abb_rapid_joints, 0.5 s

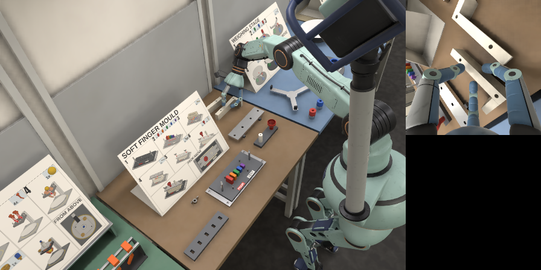R joints 19 63 51 -139 -76 -127, 604 -71 44, 0 62 -78, 1 -78 -62, 38, tips 0 -27 147, 23 13 146, -23 13 146. Torso joints 235. Base. Camera -185 866 1146, 50 -47 -73, -77 -63 -12
MoveAbsJ [19.5,62.9,51.4,-139.4,-76.1,-127.2], vmax, fine, tool0;
g_MoveTo 37.6;
Set_thumb [0.0,-26.8,146.7];
Set_index [23.4,13.5,146.5];
Set_middle [-23.0,13.5,146.4];
Set_torso [235.4];
Set_base [0.0,0.0,0.0];

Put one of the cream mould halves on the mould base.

MoveAbsJ [19.4,63.7,51.2,-139.3,-75.6,-127.4], vmax, fine, tool0;
g_MoveTo 16.4;
Set_thumb [0.0,-14.8,146.7];
Set_index [13.3,7.4,146.5];
Set_middle [-13.0,7.5,146.4];
Set_base [0.1,-0.1,0.0];
